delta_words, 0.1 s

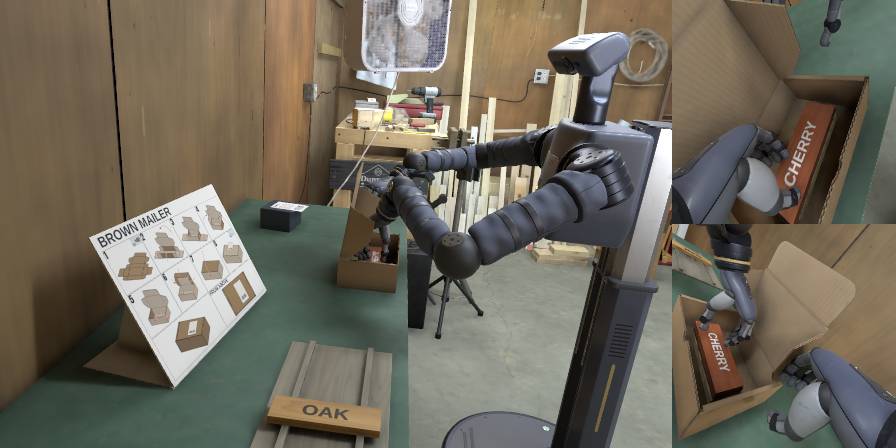R 142 456 1480, -27 94 -19, -78 -33 -53, 42, tips 15 19 124, 20 75 126, 3 76 125, -12 76 121, -27 78 109. L 138 516 1296, 11 99 -9, 73 -14 -67, 41, tips 15 -19 125, 21 -73 126, 4 -76 125, -13 -76 122, -27 -78 109. Base. Camera 579, 2 31 95, 100 -6 0

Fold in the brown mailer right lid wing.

R left 3 down 1 near 19 cw 6 open 1t500500500i501501500r500500500l500501500 L right 1 down 14 near 2 tipnear 1 tipright 1 open 11t500500500i501481500m499496502r500500500l500500500 B500500500
